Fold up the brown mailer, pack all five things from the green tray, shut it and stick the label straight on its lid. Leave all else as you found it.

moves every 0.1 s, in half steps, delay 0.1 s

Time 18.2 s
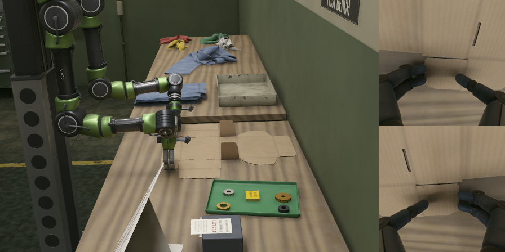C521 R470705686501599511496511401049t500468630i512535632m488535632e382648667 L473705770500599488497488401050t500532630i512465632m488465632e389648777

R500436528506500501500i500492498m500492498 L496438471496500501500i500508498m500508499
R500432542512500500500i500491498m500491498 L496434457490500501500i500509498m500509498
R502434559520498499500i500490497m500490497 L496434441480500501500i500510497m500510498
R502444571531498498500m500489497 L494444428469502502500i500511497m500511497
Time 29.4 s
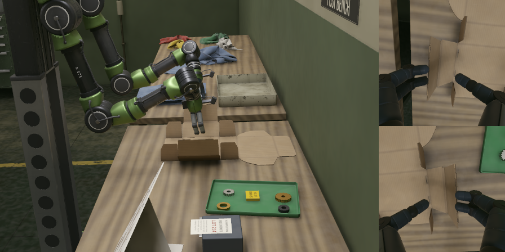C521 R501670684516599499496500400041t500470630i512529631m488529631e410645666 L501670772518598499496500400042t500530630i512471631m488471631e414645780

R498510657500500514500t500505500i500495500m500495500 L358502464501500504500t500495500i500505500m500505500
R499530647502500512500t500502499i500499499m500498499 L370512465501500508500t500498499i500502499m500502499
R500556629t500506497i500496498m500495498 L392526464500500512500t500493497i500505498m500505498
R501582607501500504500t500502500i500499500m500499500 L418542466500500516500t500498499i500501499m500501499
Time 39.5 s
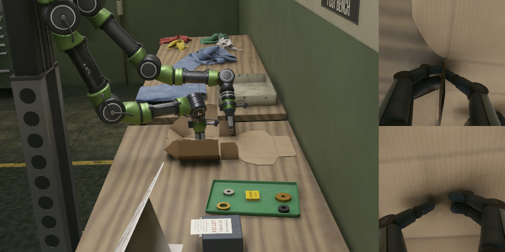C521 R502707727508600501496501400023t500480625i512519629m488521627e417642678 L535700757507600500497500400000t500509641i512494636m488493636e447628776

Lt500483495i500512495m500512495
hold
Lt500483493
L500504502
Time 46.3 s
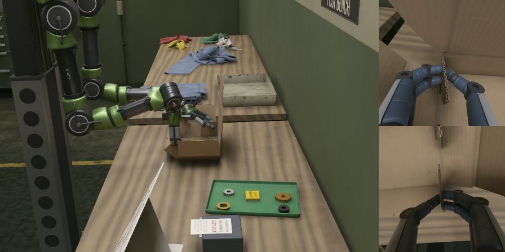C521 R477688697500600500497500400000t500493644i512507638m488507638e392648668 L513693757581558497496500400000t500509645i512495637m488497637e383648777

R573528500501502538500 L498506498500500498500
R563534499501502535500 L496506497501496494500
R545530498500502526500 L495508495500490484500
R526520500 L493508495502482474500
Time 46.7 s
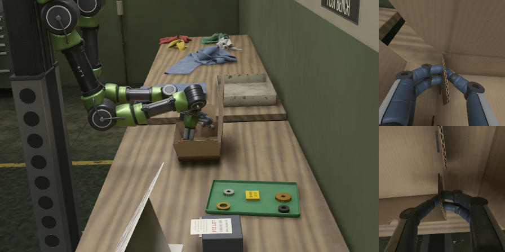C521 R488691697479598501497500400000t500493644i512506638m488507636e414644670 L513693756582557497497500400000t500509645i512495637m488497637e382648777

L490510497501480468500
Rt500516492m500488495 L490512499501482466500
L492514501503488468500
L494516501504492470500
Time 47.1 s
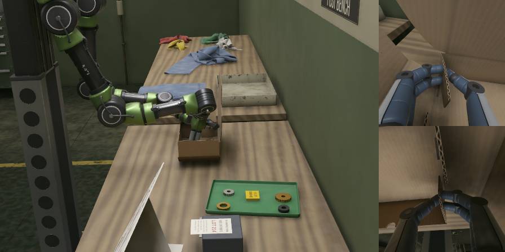C521 R491693697472596501497500400000t500492644i512506638m488507636e420642670 L512693756590543505506499400000t500509645i512495637m488497636e378647778

L495516503503496478500
L495514503502498486500
hold
L498518502497498490500
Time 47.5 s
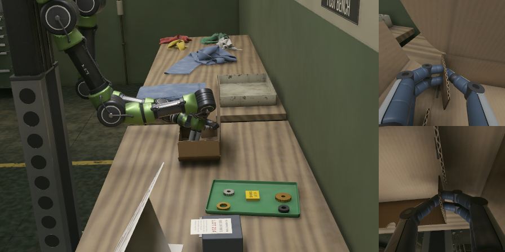C521 R491693697472596501497500400000t500492644i512506638m488507636e420642670 L512693756594533508509501400000t500509645i512495637m488497636e377647779

hold
hold
L493524503
hold
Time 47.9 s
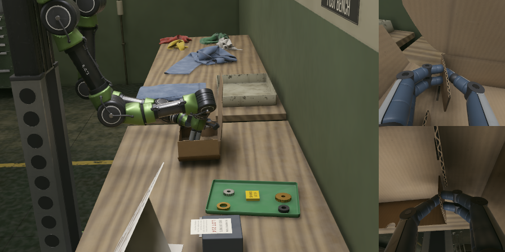C521 R491693697472596501497500400000t500492644i512506638m488507636e420642670 L512692756595530509509502400000t500510645i512495638m488497636e377647779

Rt500512494i500491495m500491496
R497502504498500498500t500504498i500497498m500497499
R493500503499500496500t500499500i500501500m500501500
R491498505499500494500t500498501i500502500m500502500
R489492505499500490500t500498502i500504500m500503500
R490470503499500480500t500497502i500505500m500504500
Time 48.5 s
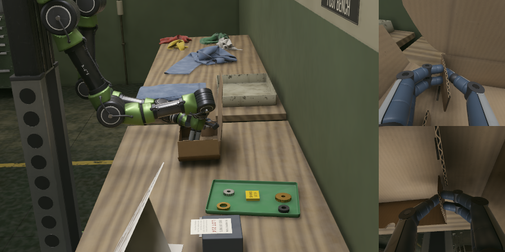C521 R490693697474596501497500400001t500490645i512507638m488509637e419642670 L512692756595530509509502400000t500510645i512495638m488497636e377647779

R492444501499500465500t500476503i500513496m500513497
R500426498501498454500t500470501i500515496m500518495
R509422495502498446500t500472499i500517495m500515495
R528426490507498438500t500484498i500514496m500512497
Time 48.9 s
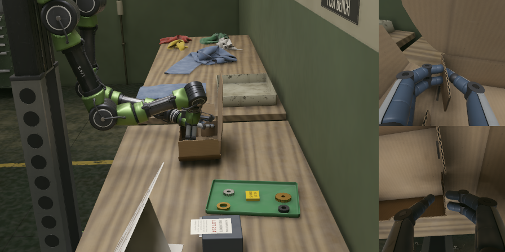C521 R490686697489599501497500400030t500471648i512517635m488519634e411645670 L512692756595530509509502400000t500510645i512495638m488497636e377647779

R545434484512496433500t500493498
R558440478516494430500t500499497
R563446471518492428500t500502495i500502499
R556456445523492435500t500504493
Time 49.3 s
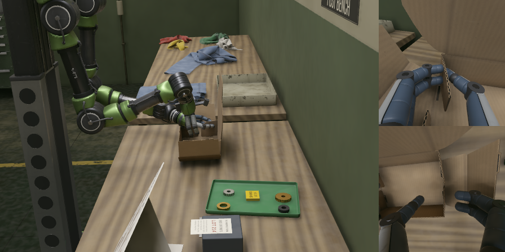C521 R496675695525597507501507400057t500456646i512531631m488531631e401647668 L512692756595530509509502400000t500510645i512495638m488497636e377647779

R546472418530488444500t500505491
R527496381536482463500t500506491
R508522358539478479500t500505491
R498548358539476493500t500505494
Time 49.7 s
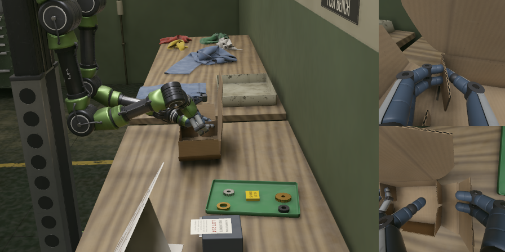C521 R505669684553582523511520403051t500463636i512531631m488531631e395648666 L512692756595530509509502400000t500510645i512495638m488497636e377647779

R493574378538476505500t500503496
R494604426534480515500t500502498
R495620475527484522500
R497596524518488519500
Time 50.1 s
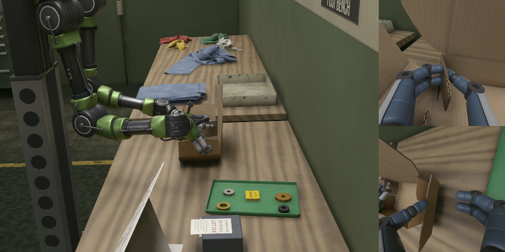C521 R505679664549573547524541412046t500467630i512531631m488531631e404646659 L512692756595530509509502400000t500509645i512495638m488497636e377647779

R500554555
R502520573505496505500
R501506579506498501500
R501498579508496501500
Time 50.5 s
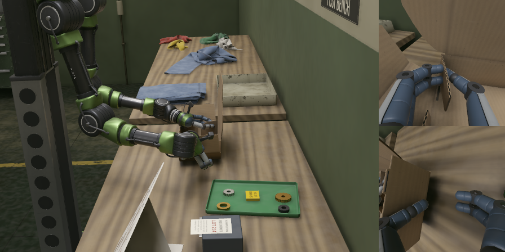C521 R504691670540572556525550417046t500468629i512531631m488531631e408645657 L512692756595530509509502400000t500510645i512495638m488497636e377647779

R503492579510494499500
R503490577510494499500
R503490579510494499500
R501496575501500494500
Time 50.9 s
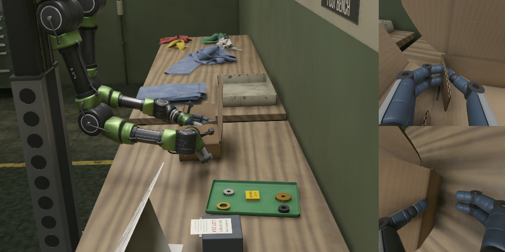C521 R505690683539569561527554421046t500468629i512531631m488531631e407646660 L512692756595530509509502400000t500509645i512495638m488497636e377647779

R502500573490506488500t500499501
R501504567478514483500
R499512566471518480500t500493504
R497524560464522481500t500487507 L494524497
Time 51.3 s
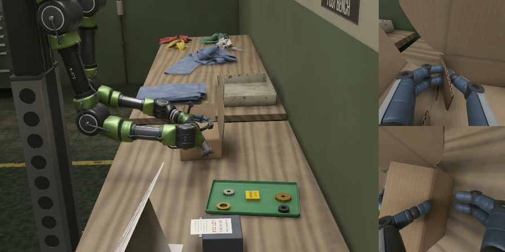C521 R506689693543569558528551419036t500478624i512531631m488531631e403647663 L512692756595531509509502400000t500509645i512494638m488496637e377647778

R497538552462524484500t500482509
R496552542463524489500t500475512
R495568534467522493500t500469515
R494586529472518498500t500464516
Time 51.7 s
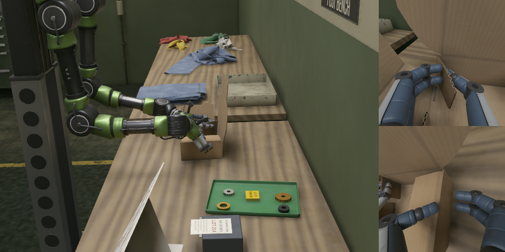C521 R507689698557572539521533408027t500487617i512531631m488531631e394648666 L512692757595531508508501400000t500508645i512492639m488495637e377647778

R493602521475516503500t500462515
R501590496471520502500t500481506
R506538475468524497500t500491501
R501514466464528499500t500497499
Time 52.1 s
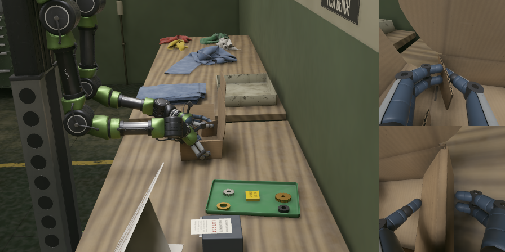C521 R506702702559577523512519403060t500453634i512531631m488531631e390648667 L512692757595530509509501400000t500508645i512494638m488495637e377648779

R499510462462530499500t500502498
R499510462460530498500t500505497
R497510461460532498500t500507496
R495512461460532498500t500508496
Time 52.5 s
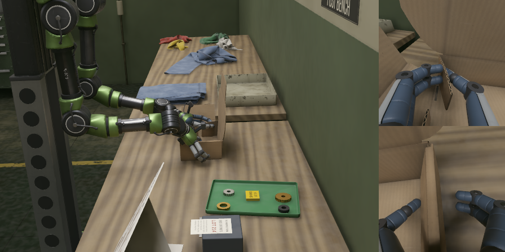C521 R506703696560580497497499400059t500455634i512531631m488531631e388648667 L512692757595531508508501400000t500509645i512494638m488495637e377647778

R495516463462530497500t500508496
R495522463466526495500t500510495
R497528465472522496500t500512495
R501528468480516497500t500511495
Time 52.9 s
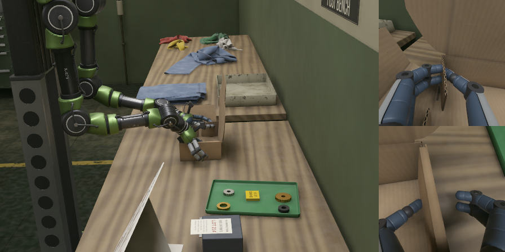C521 R505702692558577474483480404054t500460631i512531631m488531631e387648667 L513692756595530510510502400000t500509645i512494638m488495637e378647779

R500526472t500510497
hold
Rt500507500
R499518480494502501500t500507501
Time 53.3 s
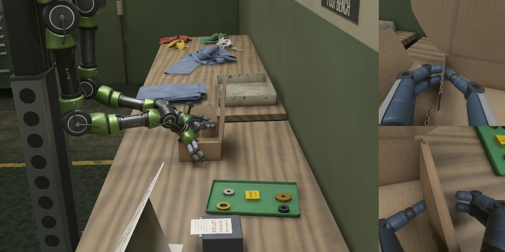C521 R505704690557574465476474406047t500467626i512531631m488531631e387648667 L513692756595530511511502401000t500510645i512495638m488495638e377647779

Rt500507502
hold
Rt500507503
R499520478t500507503
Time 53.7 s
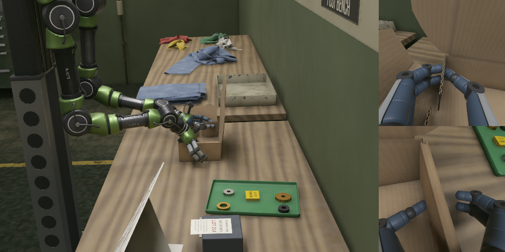C521 R505704690557574464476473407047t500467627i512531631m488531631e387648667 L513692756595530511511502401000t500510645i512495638m488495638e377647779

R499526478496504501500t500507503
R499528476494504501500t500507503
hold
Rt500505503
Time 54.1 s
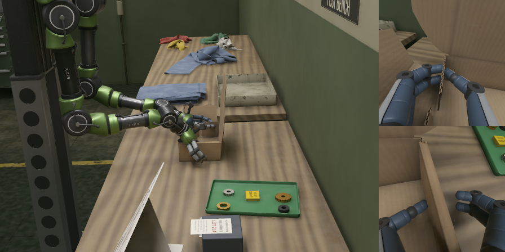C521 R505704690557573463475473407045t500469628i512531631m488531631e387648667 L513692756595530511511502401000t500510646i512495638m488495638e378647779

Rt500504503
Rt500503503
hold
Rt500502503
R497528475493504503500t500501503
R496532473490506503500
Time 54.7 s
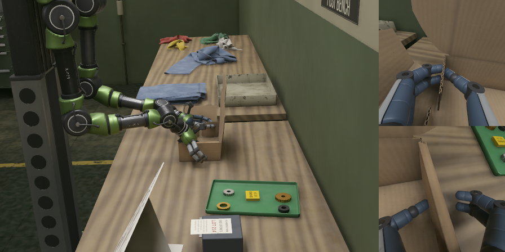C521 R505704690557573463475473407043t500470629i512531631m488531631e387648667 L513692756595530511511502401000t500510646i512495638m488495638e378647779

Rt500500503
R498532473
Rt500500504
Rt500499504
hold
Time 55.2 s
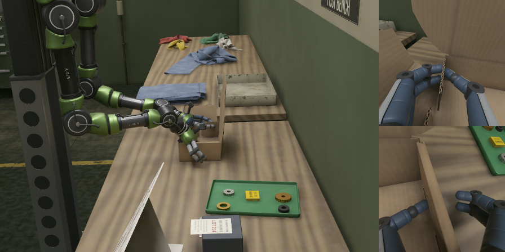C521 R505704689557572461473472408044t500470629i512531631m488531631e388648667 L513692756595530512511502401000t500510646i512495638m488495638e378647779

hold
R496534473489506505500t500498504
R496536473487508504500
hold
R496536473487506504500t500498505
hold
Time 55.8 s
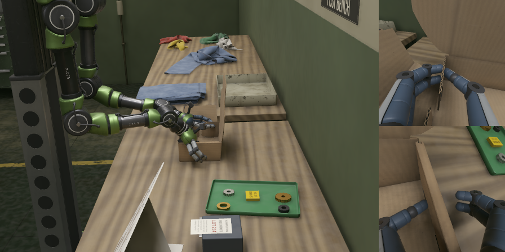C521 R505704689557572459472470409045t500469629i512531631m488531631e388648667 L513692756595530511511502401000t500510646i512495638m488495638e378647779

R497538475489504505500
R497538475
hold
Rt500498506
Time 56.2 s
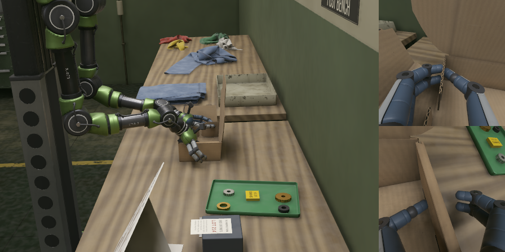C521 R505703689557572459472470409045t500469629i512531631m488531631e388648667 L513692756595530511511502401000t500510646i512495638m488495638e378647779

R497532475491504505500t500497506
R501522476495500505500
R505514479503494505500
R509508481510488503500
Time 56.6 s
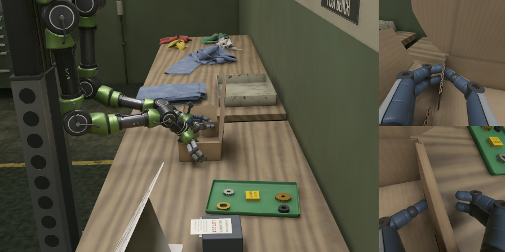C521 R505703689557572461473471408046t500468630i512531631m488531631e388648667 L513692756595530511511502401000t500510646i512495638m488495638e378647779

R510508483512486502500
R510514483512488502500t500496504
R507520483510490503500t500495503
R504526484t500494502
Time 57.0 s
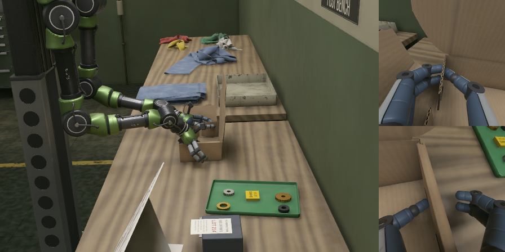C521 R506703689559574466476476406043t500470632i512531631m488531631e387648667 L513692755595529513513503401000t500510646i512495638m488495638e377647779

R502530484t500493502
Rt500493502
Rt500492502
Rt500491502
R501528482506490503500t500491501
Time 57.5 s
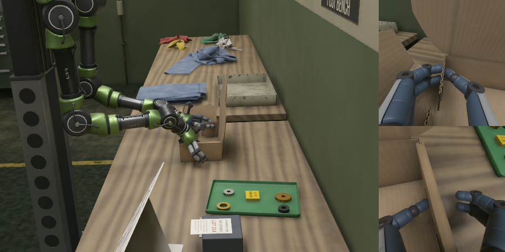C521 R506704689558574466476476406043t500471631i512531631m488531631e388648667 L512692755595529514513503401000t500510646i512495638m488495638e377647779

Rt500491501
Rt500491501
hold
Rt500491502
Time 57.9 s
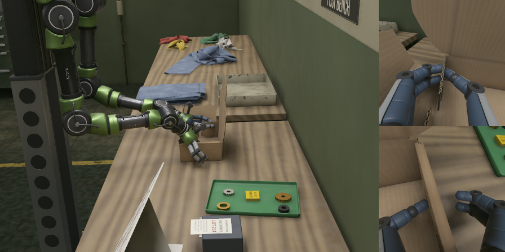C521 R506704689558574466476476406045t500469629i512531631m488531631e388648667 L512692755595529514513503401000t500510646i512495638m488495638e377647779

R502526484
R504518484 L493526503
R506508487508486503500 L492526499
R510498487510484503500 L490526497
R512492488512482502500 L491526495
